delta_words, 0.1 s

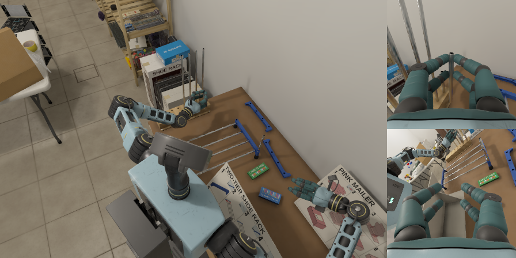R 390 971 443, -68 38 63, 68 64 35, 34, tips 19 -25 131, 19 25 131, -19 25 131, -19 -25 132. L 48 1065 1009, 60 -2 80, 80 1 -60, 4, tips 19 10 131, 19 -10 131, -19 -11 131, -19 10 130. Base. Camera 1273, -1 81 59, 100 1 0

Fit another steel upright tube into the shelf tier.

R right 0 open 1t500499500i500501500m500500500r500500500 L right 63 up 5 near 28 cw 4 close 4t500488495i500519490m500518491r500482491 B500500500
